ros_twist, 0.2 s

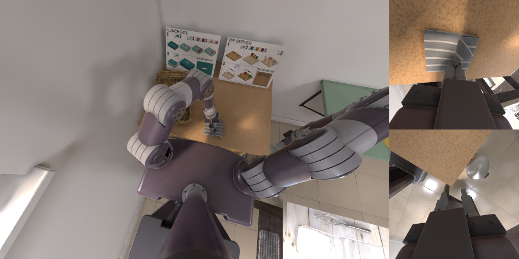R 310 -427 963, 1 -1 -100, 71 -71 1, 34. L 379 -30 853, -9 -31 -95, 7 -95 30, 6. Base. Camera -2 12 1693, 35 9 -93, 25 -97 0

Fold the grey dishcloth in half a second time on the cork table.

right_twist: {linear: {x: 0.000, y: 0.000, z: 0.000}, angular: {x: 0.00, y: 0.00, z: 0.00}}
right_gripper: {position: 0.034}
left_twist: {linear: {x: -0.009, y: 0.050, z: -0.099}, angular: {x: -0.41, y: -0.34, z: 0.09}}
left_gripper: {position: 0.004}
cmd_vel: {linear: {x: 0.000, y: 0.000}, angular: {z: 0.00}}
